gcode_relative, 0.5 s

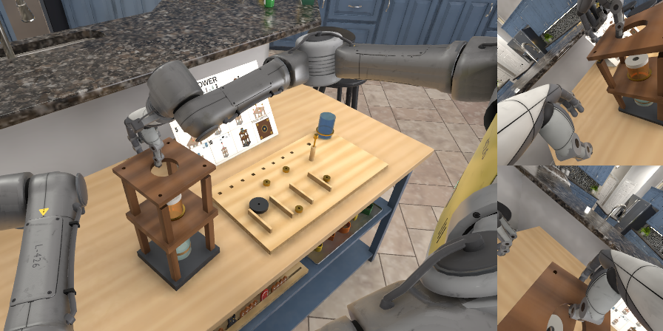R 719 68 321, -1 2 -100, 99 -12 -1, 28, tips 13 19 134, 17 78 135, 7 49 68, -11 47 60. L 726 287 262, 0 0 -100, -77 64 0, 60, tips 12 -13 134, 26 -89 135, 7 -89 135, -11 -44 71. Base. Camera 186 463 836, 42 -64 -65, -83 -56 2

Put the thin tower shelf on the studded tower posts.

T1 G91 G1 X-0.4 Y0.3 Z-13.9 A0.0 B0.0 C0.0 S13.3
T2 G91 G1 X0.0 Y0.0 Z0.0 A0.0 B0.0 C0.0 S60.1
